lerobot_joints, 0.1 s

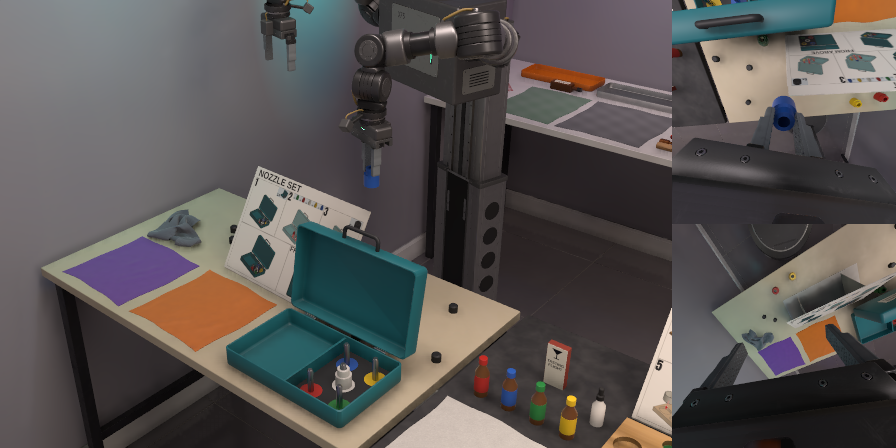R joints 147 -2 -144 95 -29 53 -172, 514 -86 554, 1 0 -100, 0 100 0, 110. L joints 116 42 -119 107 -75 15 -31, 506 327 390, 1 0 -100, -5 -100 0, 27. Torso joints 917. Base. Camera 1574 1846 1230, -47 -74 -47, -84 54 -2
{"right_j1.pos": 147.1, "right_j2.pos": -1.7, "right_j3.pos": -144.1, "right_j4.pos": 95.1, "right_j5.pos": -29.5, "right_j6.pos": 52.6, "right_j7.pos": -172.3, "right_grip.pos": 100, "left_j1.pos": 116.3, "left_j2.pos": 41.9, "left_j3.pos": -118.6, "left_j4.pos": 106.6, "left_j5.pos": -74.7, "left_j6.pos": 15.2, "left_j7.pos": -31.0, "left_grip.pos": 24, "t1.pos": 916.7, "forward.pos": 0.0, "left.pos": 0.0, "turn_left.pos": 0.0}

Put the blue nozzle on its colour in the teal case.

{"right_j1.pos": 146.5, "right_j2.pos": -2.0, "right_j3.pos": -144.4, "right_j4.pos": 94.2, "right_j5.pos": -29.5, "right_j6.pos": 53.0, "right_j7.pos": -172.6, "right_grip.pos": 100, "left_j1.pos": 116.0, "left_j2.pos": 41.6, "left_j3.pos": -118.8, "left_j4.pos": 105.6, "left_j5.pos": -74.6, "left_j6.pos": 15.5, "left_j7.pos": -31.6, "left_grip.pos": 19, "t1.pos": 916.6, "forward.pos": 30.4, "left.pos": 0.4, "turn_left.pos": 1.5}
